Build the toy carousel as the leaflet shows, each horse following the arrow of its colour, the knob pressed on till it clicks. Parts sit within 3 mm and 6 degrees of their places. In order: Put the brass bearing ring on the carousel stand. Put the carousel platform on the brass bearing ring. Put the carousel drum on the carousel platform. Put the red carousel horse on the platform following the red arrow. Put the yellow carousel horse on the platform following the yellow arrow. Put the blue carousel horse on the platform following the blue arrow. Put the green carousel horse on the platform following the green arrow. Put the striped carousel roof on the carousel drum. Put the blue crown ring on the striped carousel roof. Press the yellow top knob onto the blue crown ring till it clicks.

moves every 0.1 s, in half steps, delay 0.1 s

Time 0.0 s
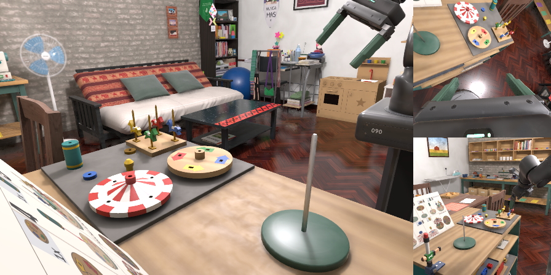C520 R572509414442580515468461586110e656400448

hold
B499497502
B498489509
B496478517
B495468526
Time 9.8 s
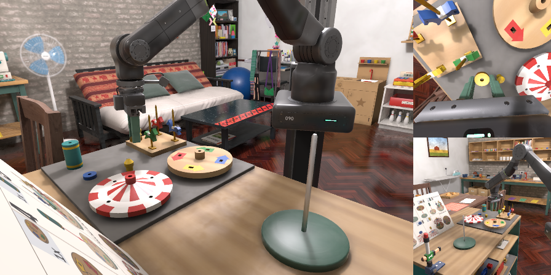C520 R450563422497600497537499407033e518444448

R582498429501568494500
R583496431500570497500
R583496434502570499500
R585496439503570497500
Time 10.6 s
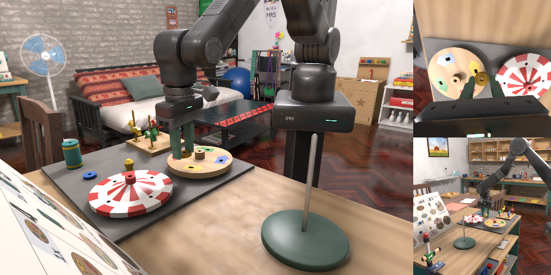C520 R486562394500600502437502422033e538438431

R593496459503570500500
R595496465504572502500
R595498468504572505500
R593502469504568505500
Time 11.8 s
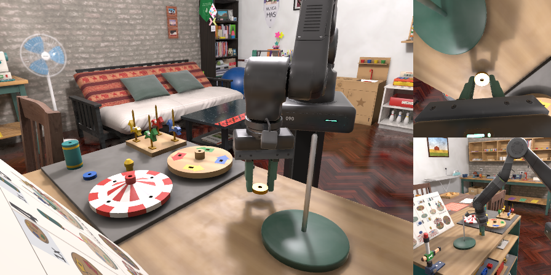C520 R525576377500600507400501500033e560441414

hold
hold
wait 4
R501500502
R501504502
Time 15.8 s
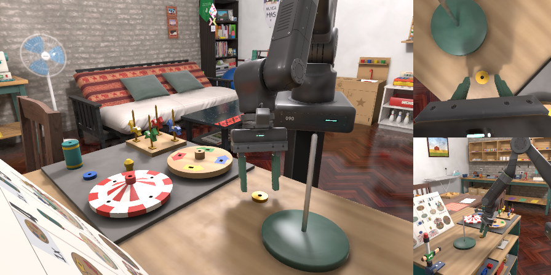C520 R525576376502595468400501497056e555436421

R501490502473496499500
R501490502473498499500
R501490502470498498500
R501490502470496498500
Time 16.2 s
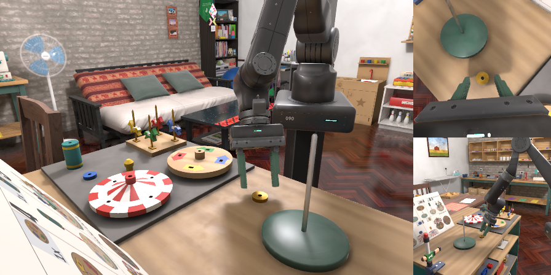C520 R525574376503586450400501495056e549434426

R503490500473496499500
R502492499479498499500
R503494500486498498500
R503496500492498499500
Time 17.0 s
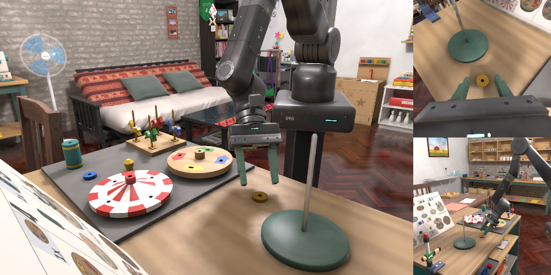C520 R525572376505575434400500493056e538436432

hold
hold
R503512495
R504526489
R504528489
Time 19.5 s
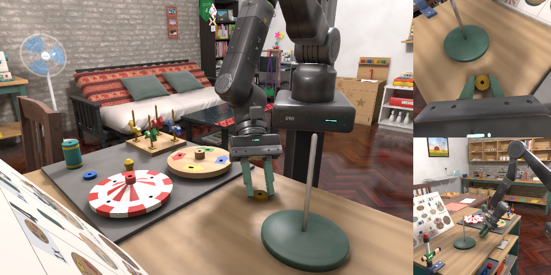C520 R526577374505575434400500492033e536441429

R505440493500498500500
R508430488500496500500
R513414482500496500500
R516400475500494500500
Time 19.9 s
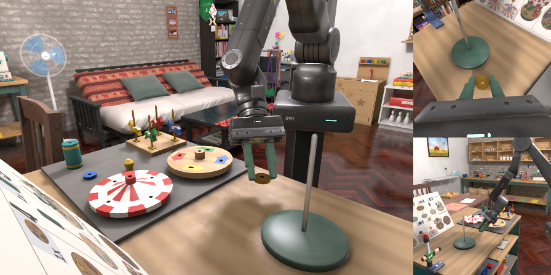C520 R527563372506575434400500490033e547428435

R517388471500492500500
R517384471498494501500
R516392469498494501500
R516406469500494500500
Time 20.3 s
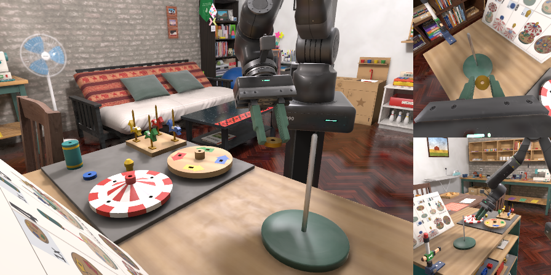C520 R530542366509574434401500486033e559418443

R518436462500496500500
R523466456
R522490454
R521504460
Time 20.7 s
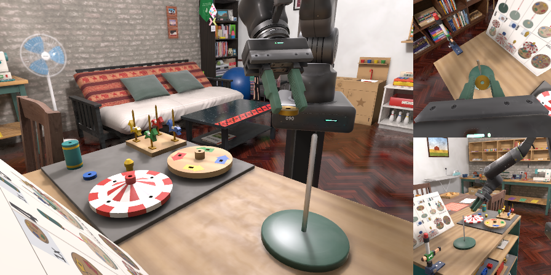C520 R534527356511575434401500483033e567414445

R517508471
R511506481
hold
R502500499
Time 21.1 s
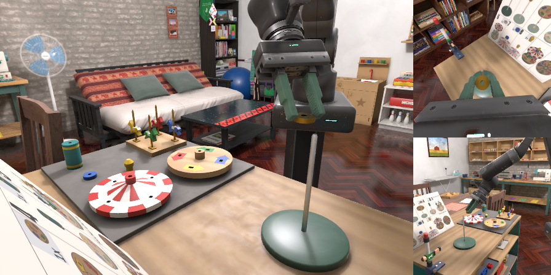C520 R537529350511575434401500483033e568416442

hold
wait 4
R500500503
R500500503500498500500
hold
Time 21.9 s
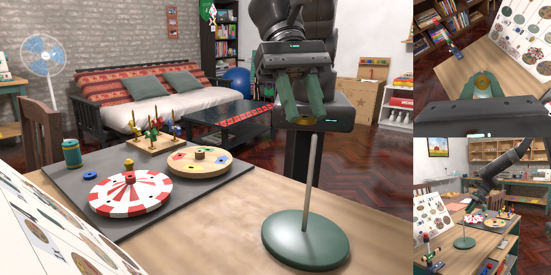C520 R537529350511574434401500483033e567416441

hold
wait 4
R504498486
R508498468
R510502464
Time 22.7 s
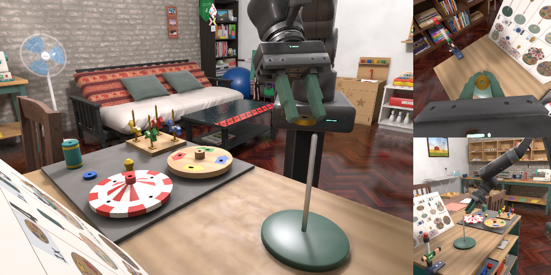C520 R537529348512574434402500482033e568417439

R507502471
R505506483
R502508496
R501510502499500498500
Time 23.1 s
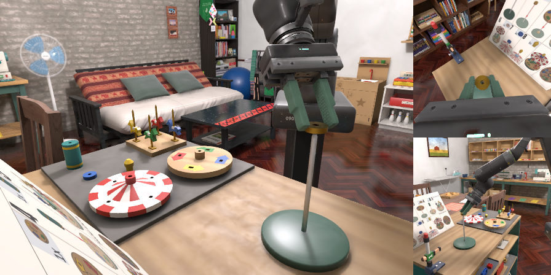C520 R538531342512575434402500482033e568419436

R501512502
hold
hold
hold
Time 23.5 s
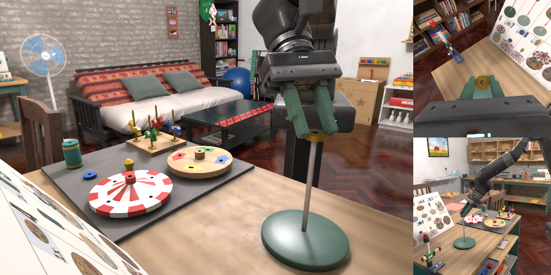C520 R539533342512574434402500482033e567420435

R500518503
R501538502
R501550502
R501552502
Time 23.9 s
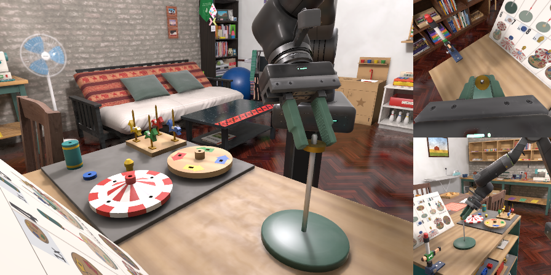C520 R538538342512574434402500482033e566422433

R503554503
R501554502
R500554503
R500554503
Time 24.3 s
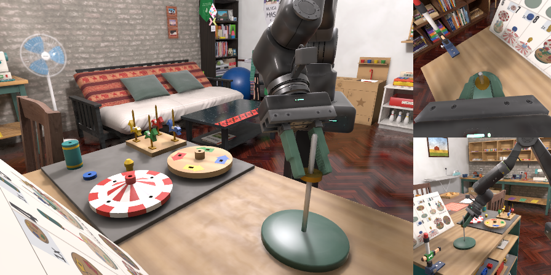C520 R538552342512574434402500482033e561430425

R501554502
R501554502
R501554502
R501552502
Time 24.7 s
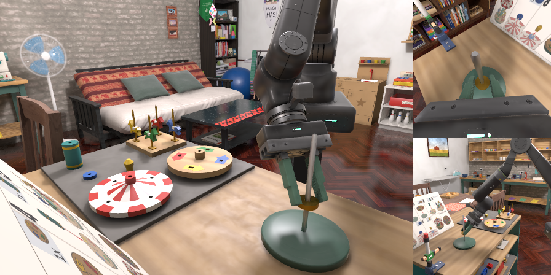C520 R538563342512574434402500482033e557436420

R501544502
R503536503
R501526504
R501516502
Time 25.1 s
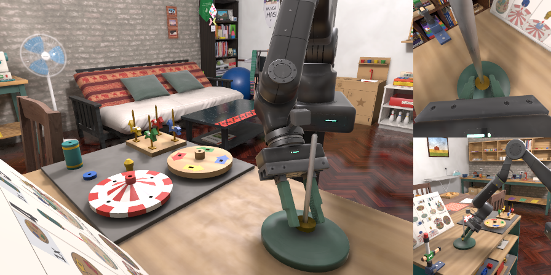C520 R538573342512574434402500482033e553444415

R501508502
hold
hold
R501498502500500500517
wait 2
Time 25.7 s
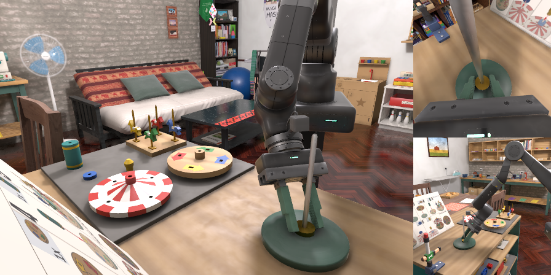C520 R538574342512574434402500482033e553445415

hold
hold
hold
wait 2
R499492511
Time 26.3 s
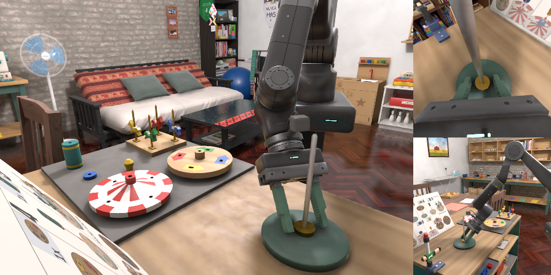C520 R539574342512574434402500482050e553445415

R497484525
R494474543
R491468556500500500497
R483466565502502499500
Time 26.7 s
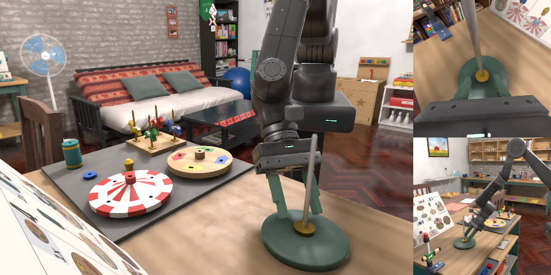C520 R537570349512574434402500482050e552441418

R475466574503506500500
R458472585507514499500
R442478593513520497500
R428484602516526497500
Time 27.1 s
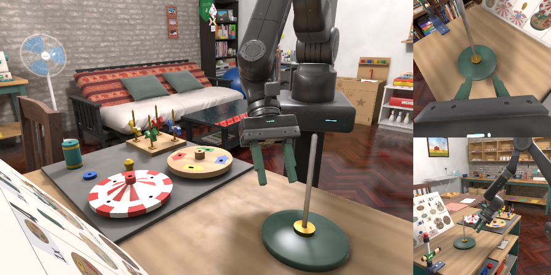C520 R530564366508576436401501490047e549432429

R418484609516530497500
R417484613514532499500
R417482613516532500500
R418484609514532502500
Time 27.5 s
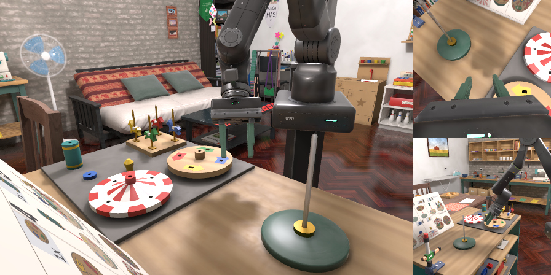C520 R512560389496583444401504512047e545425441

R423484603511530501500
R435490588510526502500
R448498570508522504500
R470510539
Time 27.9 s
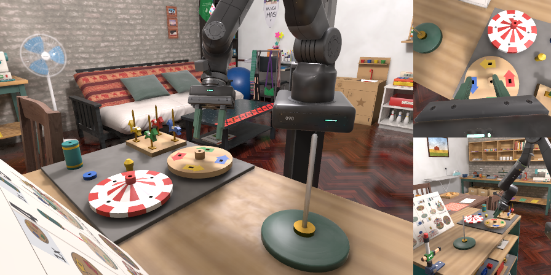C520 R496558410485587453405501532047e542421452

R488516514503504500500
R498512501
hold
R503500500
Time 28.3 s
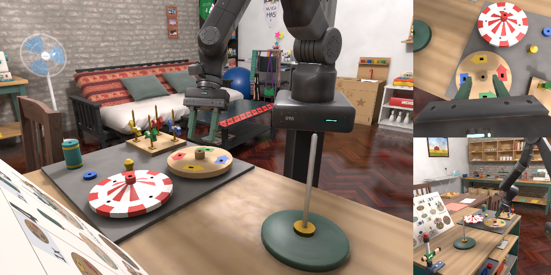C520 R494560413483588455406501535047e539422453

hold
R500502500
R499514496
R497528493500502503500
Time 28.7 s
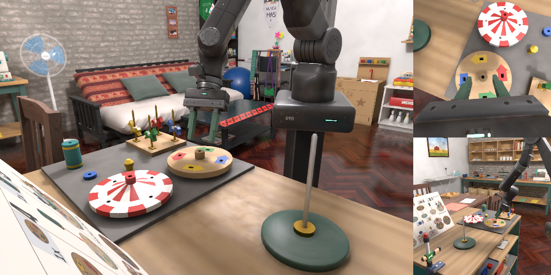C520 R493561413483588455406500535047e539423453

R498532491
R498530491
R498524494
R500520497
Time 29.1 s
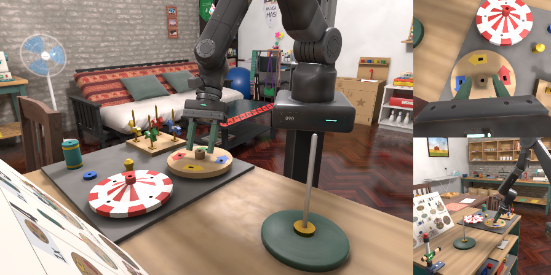C520 R492569411482587455407499536047e533429449

R502510499
hold
hold
R503498500500500500470
hold
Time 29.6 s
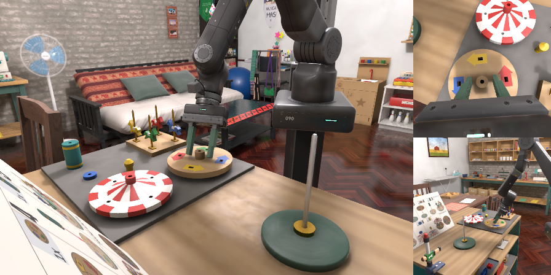C520 R492570410482587455407499536047e532430448

hold
hold
hold
hold
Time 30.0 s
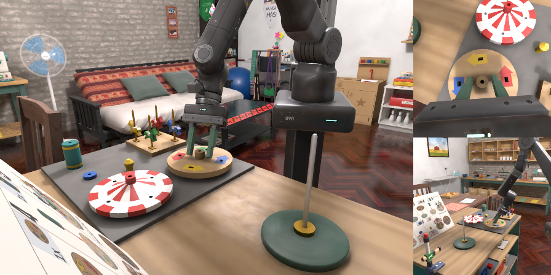C520 R492570410482587455407499536026e532430448

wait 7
R503498500
hold
hold
R503488500
R503476500
R506460498
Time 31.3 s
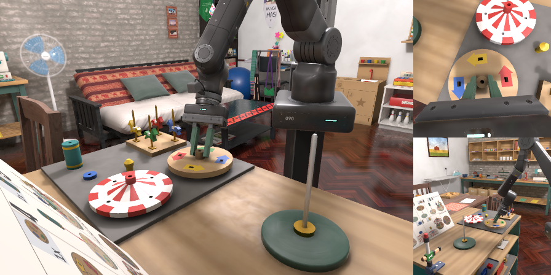C520 R492569410482587455407500536026e534428448

R509450492500496500500
R521442475500484500500
R535440454498468501500
R549434433498456501500
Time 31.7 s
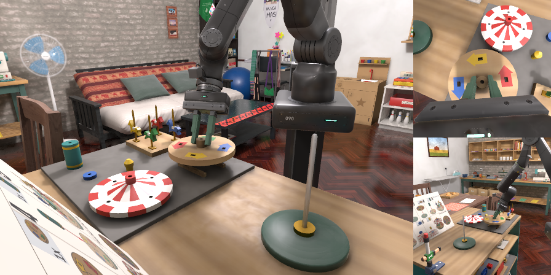C520 R494560407485588454405500531026e541423450

R557426421500450500500
R563420413500446500500
R565418412500444500500
R567418410499442498500
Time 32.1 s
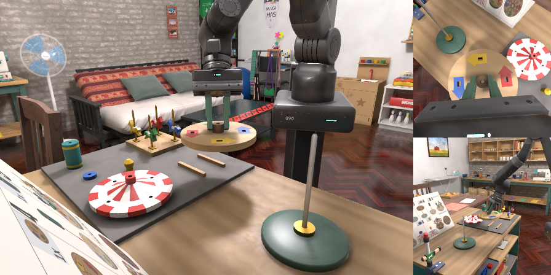C520 R506545391502588452400499495026e552417450

R565418412497442500500
R560426418497446500500
R556438426499452498500
R550458434499466498500
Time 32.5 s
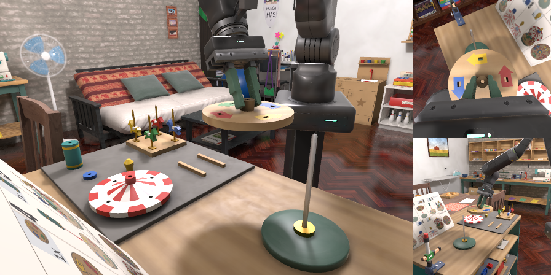C520 R520528372522588457411499454026e559416447

R544476439500480500500
R537490447500490500500
R532500451
R532506454497500500500
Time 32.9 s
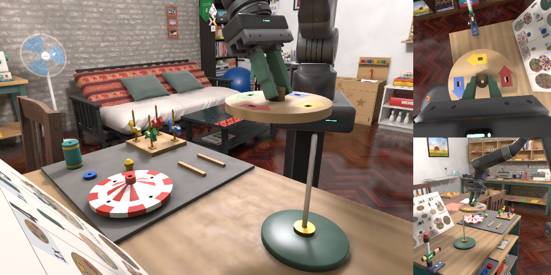C520 R529522358529588462421500439026e562418440

R532506454
R532508456
R527508460
R522504470
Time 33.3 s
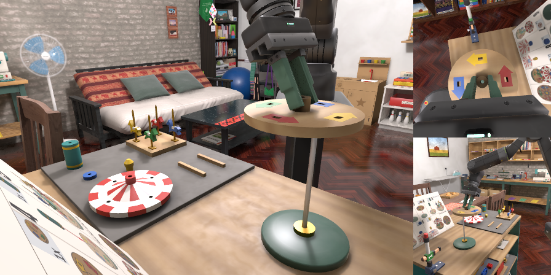C520 R537524347530587461421500439026e565422433

R515502480
R508500491
R502498499
hold
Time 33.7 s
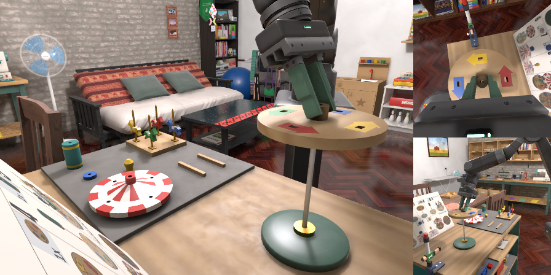C520 R539525343530587461421499439026e566423431

hold
hold
hold
R500498503
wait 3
R500502503
R500508503
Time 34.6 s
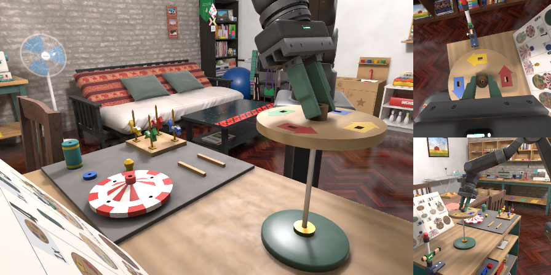C520 R539525343530587461421499439026e566423431

R500510503
R503510503
R503510503
R501508502
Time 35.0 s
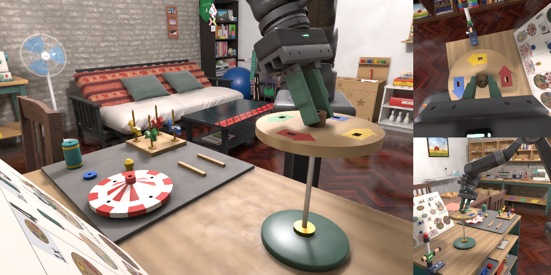C520 R539528343530587461421499439026e565424430

R501504502
hold
hold
hold
R500518500
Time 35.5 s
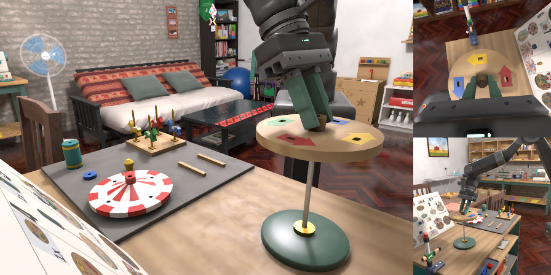C520 R539529343530587461421499439026e565424430

R500542500
R501556502
R501556504501500502500
R500558503
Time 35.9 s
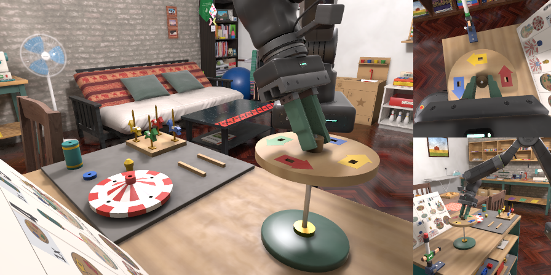C520 R539541343529588462421499439026e563429425

R501560502500500500500
R501558502
R500558503
R500558503
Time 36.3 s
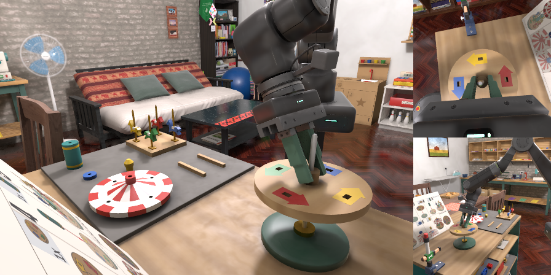C520 R539552343529588462421500439026e561434421

R501558502
R501550502
R501542502
R501530502
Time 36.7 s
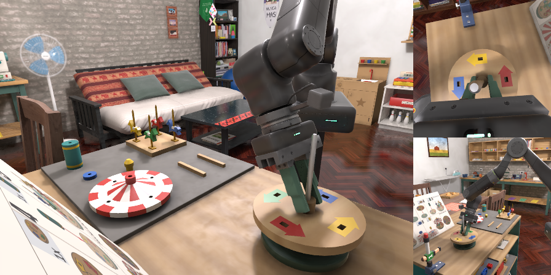C520 R539566343529588462421500439026e558442414

R503520503
hold
R500500503
hold
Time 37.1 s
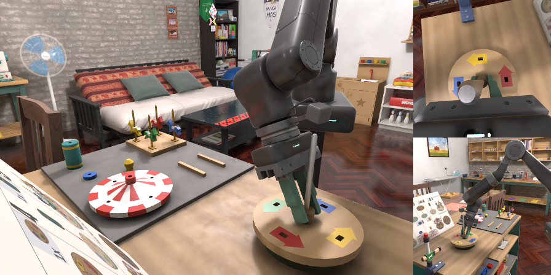C520 R539569343529587462421500439026e557444413

hold
R501500502500500500516
hold
hold
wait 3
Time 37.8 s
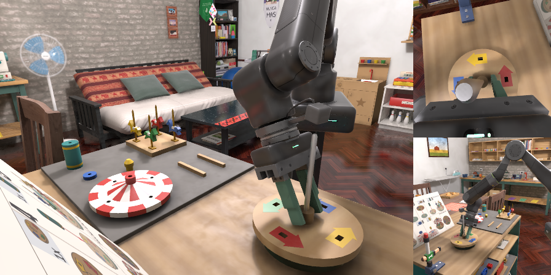C520 R539569343530588462421500439042e557444413

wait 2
R496490508
R488480517
R480470529
R473462537500500500520
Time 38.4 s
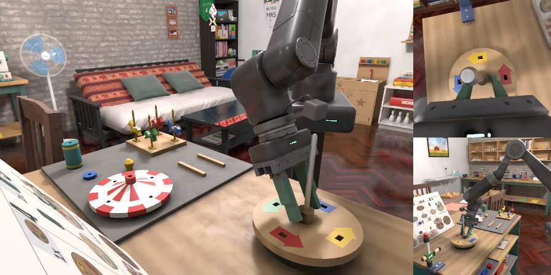C520 R537566345529587462421500439042e556441416

R462460546500502500500
R449462549501506502500
R429474552504514502500
R412484553504524502500
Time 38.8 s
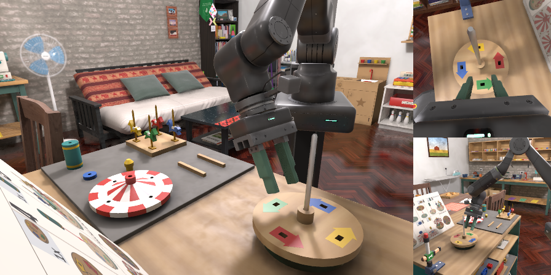C520 R529559354528588461420499440052e553436422

R397492557504530502500
R387492560505534503500
R384492563507534502500
R385492562505534503500
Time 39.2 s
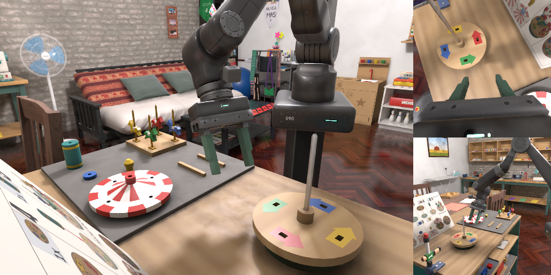C520 R507557366519589459409500459062e544434430

R384494560503534503500
R382492561501534502500
R384492563500534503500
R385494562500534503500
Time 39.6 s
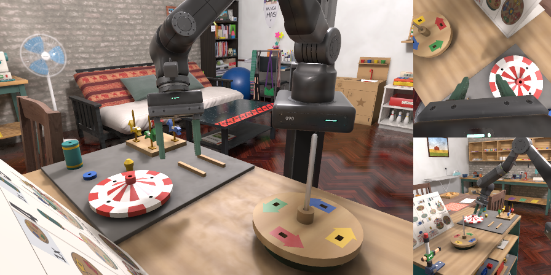C520 R481556379507590458401500483062e534436438

R385492562500536503500
R384490563500536503500
R385492562497534503500
R384492560495534504500
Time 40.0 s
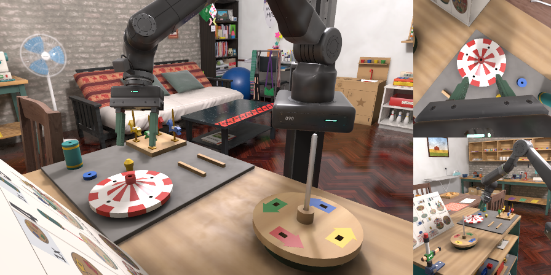C520 R455554392495590457401499510062e524440445

R385492562493534503500
R385490562493534503500
R391490559494532502500
R399492553494530502500
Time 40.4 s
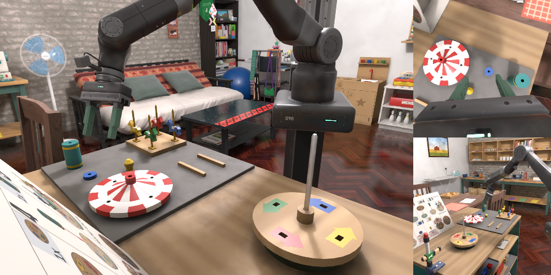C520 R429553406483588456406499535062e513447452

R415498545494524502500
R435504534494518502500
R464510519497512503500
R487514506
